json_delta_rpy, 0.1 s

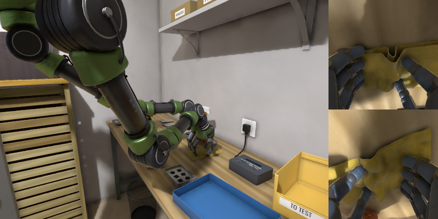R 668 -129 819, 8 17 -98, -78 62 4, 56, tips 0 -37 145, 12 36 147, -12 36 147. L 701 -87 818, -12 -12 -99, 81 -58 -3, 56, tips 0 37 145, 12 -36 147, -12 -36 147. Camera -73 -571 1237, 70 67 -22, 69 -73 -2

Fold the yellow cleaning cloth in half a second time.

{"right": {"position": {"x": -0.8, "y": 0.5, "z": -0.3}, "grip": 0.48, "thumb": {"thumb_x": 0.0, "thumb_y": -4.0, "thumb_z": 0.2}, "index": {"index_x": 0.0, "index_y": 4.7, "index_z": 0.5}, "middle": {"middle_x": 0.0, "middle_y": 4.4, "middle_z": 0.5}}, "left": {"position": {"x": -0.8, "y": 1.0, "z": 0.3}, "grip": 0.48, "thumb": {"thumb_x": 0.0, "thumb_y": 4.3, "thumb_z": 0.0}, "index": {"index_x": 0.0, "index_y": -4.6, "index_z": -0.6}, "middle": {"middle_x": 0.0, "middle_y": -3.8, "middle_z": -0.5}}}
